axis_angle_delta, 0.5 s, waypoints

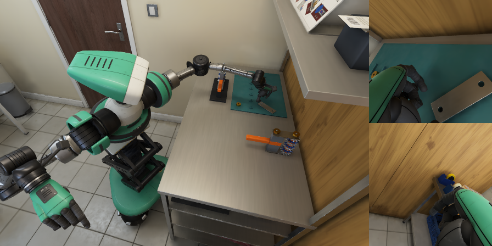R 413 -405 253, 31 1 -95, 95 0 31, 39, tips 15 10 125, 16 84 126, 7 44 74, -10 40 66, -21 39 59. L 550 687 42, 1 -2 -100, -27 -96 2, 31, tips 15 -15 107, 16 -79 107, 6 -43 74, -10 -40 66, -21 -39 59. Base. Camera 761 -367 815, -44 54 -71, 78 62 -1

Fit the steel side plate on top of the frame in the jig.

right position: 0.0 0.0 0.0; gripper: 4.0; index: 0.0 0.0 0.0; middle: 0.0 0.0 0.0; ring: 0.0 0.0 0.0; little: 0.0 0.0 0.0
left position: 4.0 -1.0 -3.1; rotation: -0.11 -0.03 0.99 0.5; gripper: 3.1; thumb: 0.0 0.1 0.0; index: 0.0 0.0 0.0; middle: 0.0 0.0 -0.1; ring: 0.0 0.0 0.0; little: 0.0 0.0 -0.1
base: 0.0 0.0 0.0
